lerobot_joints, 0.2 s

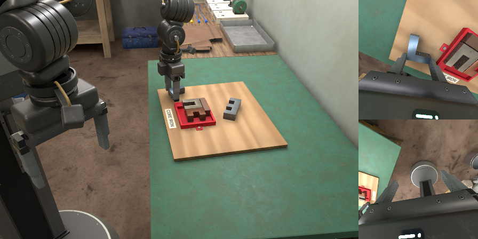R joints 138 -9 -131 103 -32 37 -157, 456 8 253, 0 0 -100, 0 -100 0, 110. L joints 4 112 -60 136 -33 -17 1, 175 525 42, 0 0 -100, 92 -38 0, 58. Torso joints 735. Base. Camera 839 -145 599, -56 59 -58, 73 68 -1
{"right_j1.pos": 138.1, "right_j2.pos": -8.7, "right_j3.pos": -131.2, "right_j4.pos": 103.3, "right_j5.pos": -32.2, "right_j6.pos": 36.6, "right_j7.pos": -156.7, "right_grip.pos": 100, "left_j1.pos": 4.0, "left_j2.pos": 112.2, "left_j3.pos": -60.0, "left_j4.pos": 136.0, "left_j5.pos": -32.9, "left_j6.pos": -16.7, "left_j7.pos": 0.8, "left_grip.pos": 52, "t1.pos": 735.3, "forward.pos": 0.0, "left.pos": 0.0, "turn_left.pos": 0.0}

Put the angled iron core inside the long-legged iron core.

{"right_j1.pos": 138.1, "right_j2.pos": -8.7, "right_j3.pos": -131.2, "right_j4.pos": 103.2, "right_j5.pos": -32.2, "right_j6.pos": 36.6, "right_j7.pos": -156.7, "right_grip.pos": 100, "left_j1.pos": 4.1, "left_j2.pos": 112.6, "left_j3.pos": -59.9, "left_j4.pos": 136.3, "left_j5.pos": -33.0, "left_j6.pos": -16.6, "left_j7.pos": 1.1, "left_grip.pos": 43, "t1.pos": 735.2, "forward.pos": 0.1, "left.pos": 0.0, "turn_left.pos": 0.0}
